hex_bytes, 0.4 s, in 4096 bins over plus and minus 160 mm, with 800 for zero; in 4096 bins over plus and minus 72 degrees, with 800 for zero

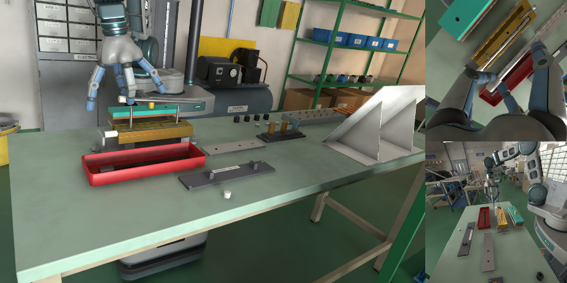R -193 236 769, 18 98 11, 54 0 -84, 10, tips 0 -14 156, 98 0 156, 0 15 157, -98 0 156. Base. Camera 404, 6 40 92, 99 -14 0

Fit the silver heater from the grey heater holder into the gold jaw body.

6965607E77E87F2804FFF8007F280D8008008008007FF7F3800800800800800800
